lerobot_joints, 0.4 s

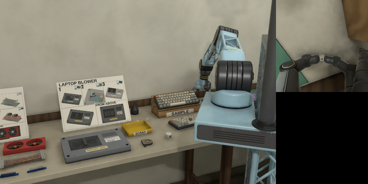R joints 84 75 16 54 -13 53 -87, 284 -854 4, 9 2 -100, 96 26 9, 11, tips 0 -19 157, 30 115 165, 0 15 160, -30 114 165. Torso joints 592. Base. Camera 43 1181 744, 32 -90 -31, -94 -33 -2
{"j1.pos": 84.0, "j2.pos": 74.8, "j3.pos": 16.2, "j4.pos": 53.9, "j5.pos": -13.3, "j6.pos": 52.7, "j7.pos": -86.8, "grip.pos": 7, "thumb_x.pos": 0.0, "thumb_y.pos": -18.9, "thumb_z.pos": 157.2, "index_x.pos": 30.3, "index_y.pos": 114.7, "index_z.pos": 165.2, "middle_x.pos": 0.0, "middle_y.pos": 15.5, "middle_z.pos": 159.7, "ring_x.pos": -30.3, "ring_y.pos": 113.6, "ring_z.pos": 165.3, "t1.pos": 591.6, "forward.pos": 0.0, "left.pos": 0.0, "turn_left.pos": 0.0}

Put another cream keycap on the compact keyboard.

{"j1.pos": 84.6, "j2.pos": 71.4, "j3.pos": 16.6, "j4.pos": 57.0, "j5.pos": -12.6, "j6.pos": 52.7, "j7.pos": -86.0, "grip.pos": 5, "thumb_x.pos": 0.0, "thumb_y.pos": -18.4, "thumb_z.pos": 156.8, "index_x.pos": 30.3, "index_y.pos": 114.2, "index_z.pos": 165.5, "middle_x.pos": 0.0, "middle_y.pos": 13.2, "middle_z.pos": 158.8, "ring_x.pos": -30.3, "ring_y.pos": 113.6, "ring_z.pos": 165.2, "t1.pos": 591.6, "forward.pos": 0.0, "left.pos": 0.0, "turn_left.pos": 0.0}
